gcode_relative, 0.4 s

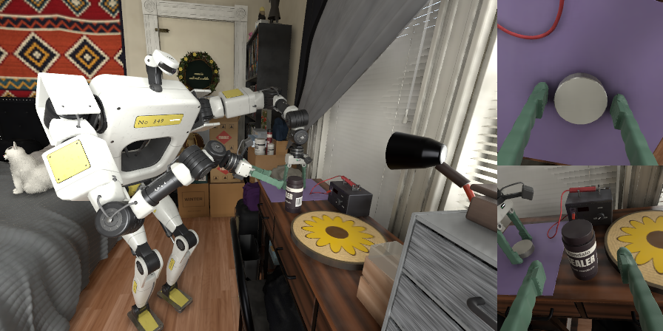R 617 167 933, 53 73 -42, 81 -59 0, 100. L 580 446 810, 0 0 -100, -65 -76 0, 87. Camera 1020 -536 1225, -57 77 -29, 80 60 3

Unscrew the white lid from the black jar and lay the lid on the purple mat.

T2 G91 G1 X-0.2 Y0.0 Z5.9 A0.0 B0.0 C0.0 S89.7
